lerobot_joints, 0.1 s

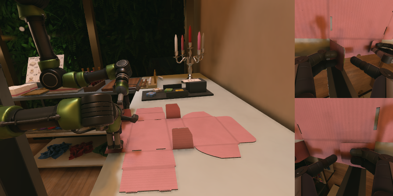R joints -4 -3 95 63 -88 93, 439 -42 17, 0 40 -92, 0 -92 -40, 28, tips 0 -23 129, 12 22 130, -12 22 130. L joints 5 -4 103 63 -98 95, 436 102 52, 0 -37 -93, 0 -93 37, 28, tips 0 23 129, 12 -22 131, -12 -22 131. Torso joints 704. Base. Camera 579 -550 331, -4 95 -31, 100 2 -8
{"right_j1.pos": -3.9, "right_j2.pos": -3.3, "right_j3.pos": 95.3, "right_j4.pos": 63.4, "right_j5.pos": -87.5, "right_j6.pos": 93.4, "right_grip.pos": 22, "right_thumb_x.pos": 0.0, "right_thumb_y.pos": -23.4, "right_thumb_z.pos": 129.4, "right_index_x.pos": 11.5, "right_index_y.pos": 21.6, "right_index_z.pos": 130.4, "right_middle_x.pos": -11.5, "right_middle_y.pos": 21.9, "right_middle_z.pos": 130.3, "left_j1.pos": 4.7, "left_j2.pos": -3.9, "left_j3.pos": 102.6, "left_j4.pos": 62.6, "left_j5.pos": -98.0, "left_j6.pos": 95.4, "left_grip.pos": 22, "left_thumb_x.pos": 0.0, "left_thumb_y.pos": 23.0, "left_thumb_z.pos": 129.5, "left_index_x.pos": 11.5, "left_index_y.pos": -22.5, "left_index_z.pos": 130.6, "left_middle_x.pos": -11.5, "left_middle_y.pos": -22.5, "left_middle_z.pos": 130.5, "t1.pos": 703.6, "forward.pos": 0.0, "left.pos": 0.0, "turn_left.pos": 0.0}

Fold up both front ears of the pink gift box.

{"right_j1.pos": -3.8, "right_j2.pos": -3.2, "right_j3.pos": 94.2, "right_j4.pos": 63.9, "right_j5.pos": -87.3, "right_j6.pos": 92.5, "right_grip.pos": 26, "right_thumb_x.pos": 0.0, "right_thumb_y.pos": -23.6, "right_thumb_z.pos": 129.4, "right_index_x.pos": 11.5, "right_index_y.pos": 27.5, "right_index_z.pos": 133.3, "right_middle_x.pos": -11.5, "right_middle_y.pos": 25.9, "right_middle_z.pos": 134.3, "left_j1.pos": 1.2, "left_j2.pos": -4.0, "left_j3.pos": 100.4, "left_j4.pos": 62.3, "left_j5.pos": -93.7, "left_j6.pos": 95.1, "left_grip.pos": 22, "left_thumb_x.pos": 0.0, "left_thumb_y.pos": 23.2, "left_thumb_z.pos": 129.5, "left_index_x.pos": 11.5, "left_index_y.pos": -22.1, "left_index_z.pos": 130.5, "left_middle_x.pos": -11.5, "left_middle_y.pos": -22.8, "left_middle_z.pos": 130.7, "t1.pos": 703.1, "forward.pos": 0.0, "left.pos": 0.0, "turn_left.pos": 0.0}
